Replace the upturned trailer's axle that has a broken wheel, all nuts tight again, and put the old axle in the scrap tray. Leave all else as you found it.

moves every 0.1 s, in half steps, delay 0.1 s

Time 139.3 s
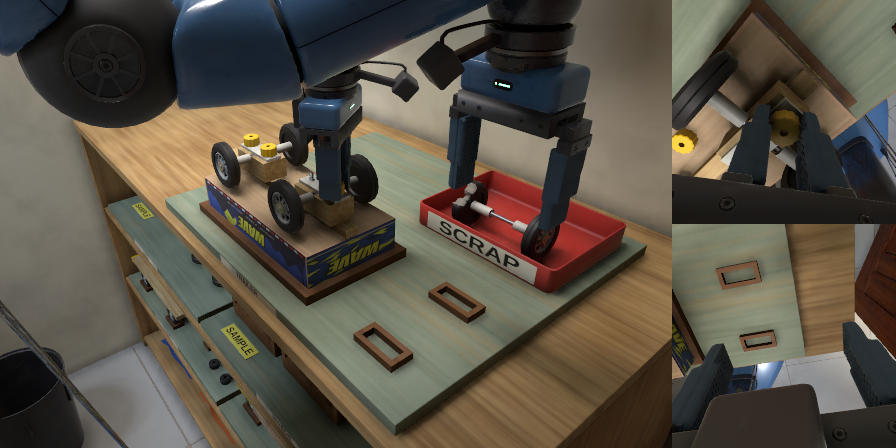C531 R538559359500600500560500420094e463514333 L497576401500600500449500414025e418505404

L500496500500608500500
L500496500500608500500
L500498500501608498500
L500498500501608498500
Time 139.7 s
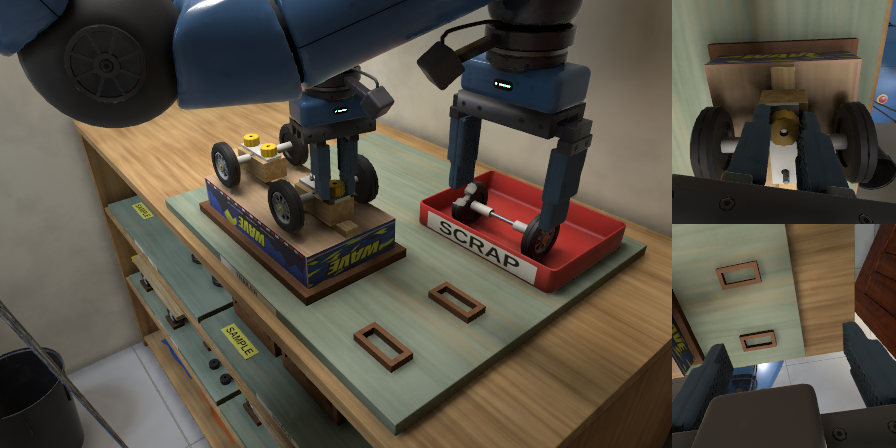C531 R538559359500600500560500420094e463514333 L497577401500600500402500479025e418505404

L500498500500608500500
L500498500500608500500
L500496500500608500500
L500496500500608500500
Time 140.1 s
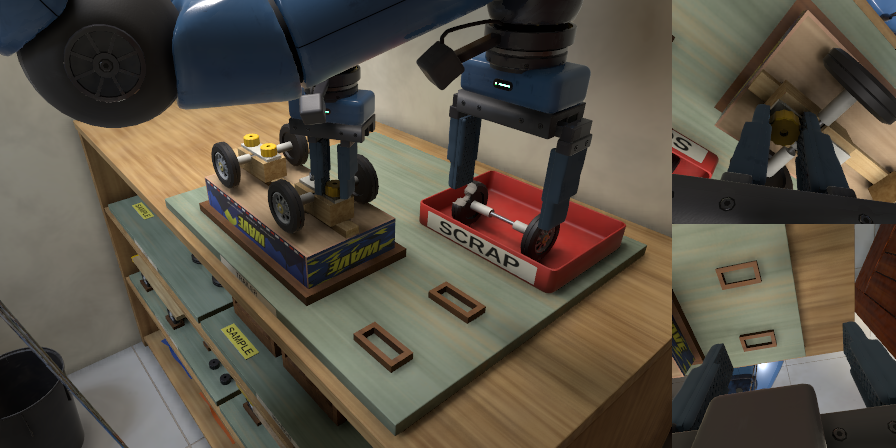C531 R538559359500600500560500420094e463514333 L497577401500600500418500557025e418505404

L500498500500608500500
L500498500500608500500
L500498500501608498500
L500496500501608498500
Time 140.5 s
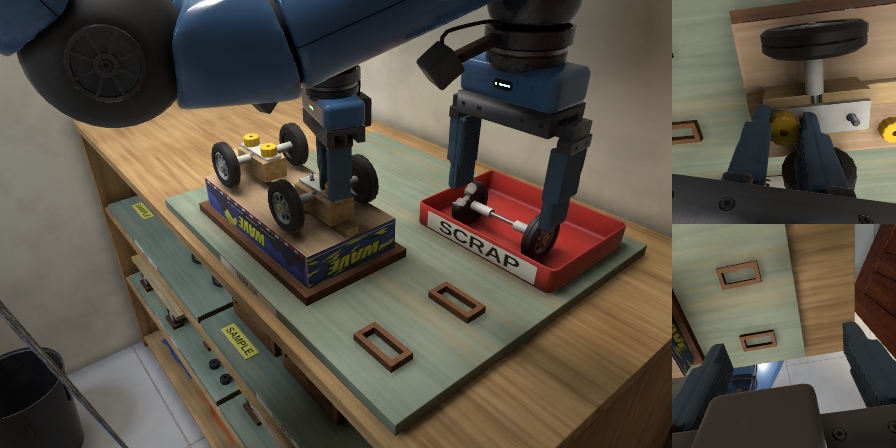C531 R538559359500600500560500420094e463514333 L497577401500600500486500599025e418505404

L500496500502608501500
L500498500502608501500
L500498500500608500500
L500498500500606500500
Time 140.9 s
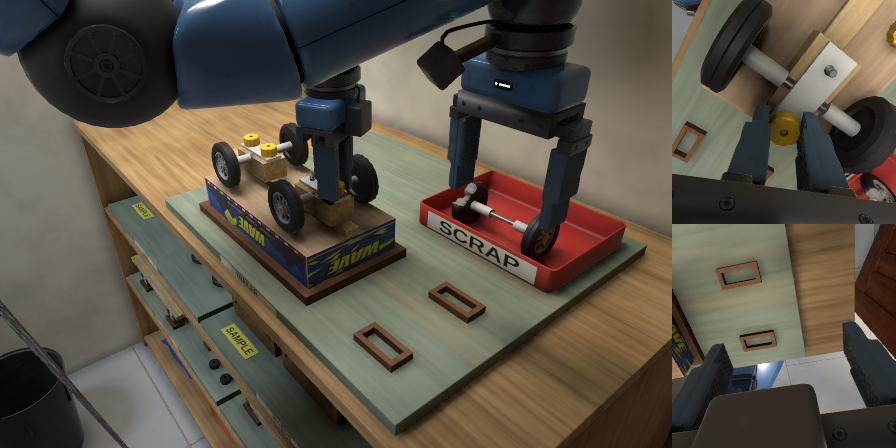C531 R538559359500600500560500420094e463514333 L497577401500600500564500577025e418504404

L500498500500608500500
L500496500500608500500
L500496500500608500500
L500496500500608500500
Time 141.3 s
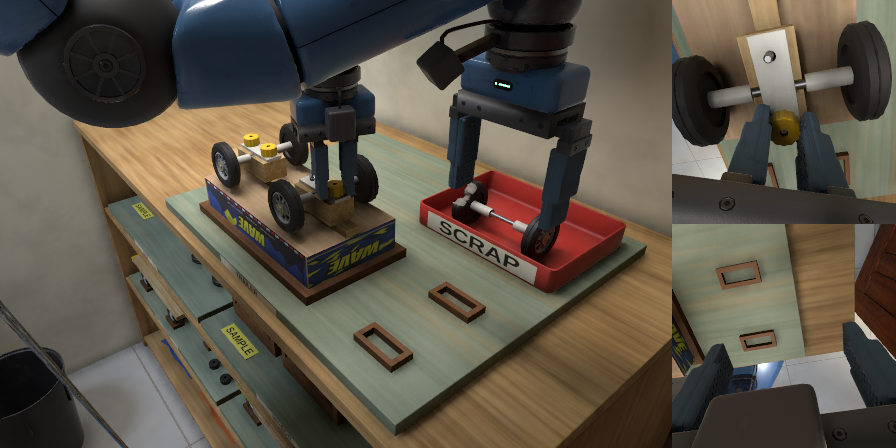C531 R538559359500600500560500420094e463514333 L497577401500600500600500506025e418505404

L500498500500608500500
L500498500500608500500
L498498499500608500500
L500498500500608500500
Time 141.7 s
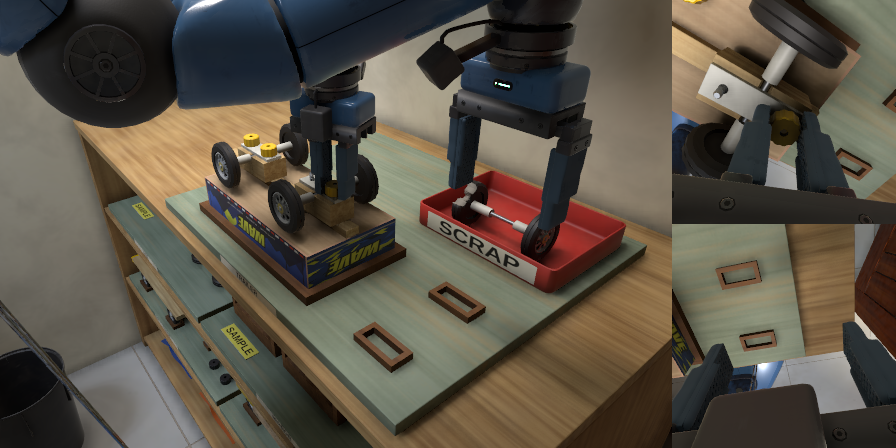C531 R538558359500600500560500420094e463514333 L497577401500600500572500431025e418504404

L500498500500600500510
L500496500500562500500
L500496500500522500500
hold
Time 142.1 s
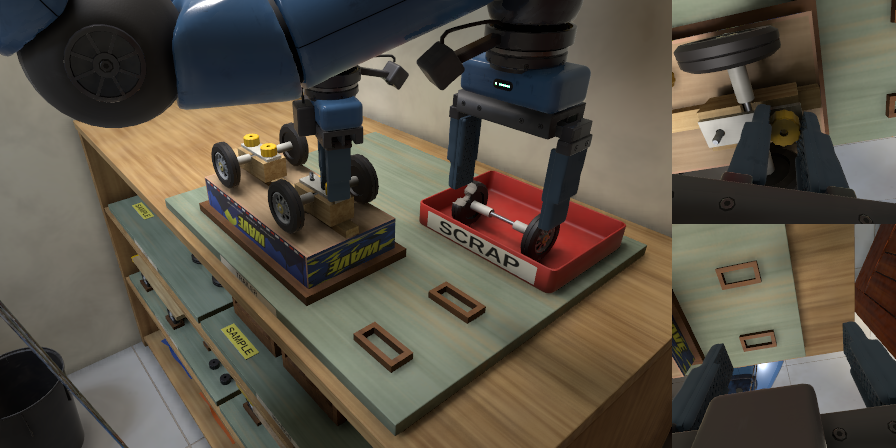C531 R538559359500600500560500420094e463514333 L497577401500600500522500403030e418504404

L497500501500492500500
L497502501500458500500
L498500499500420500500
L498500499500402500500
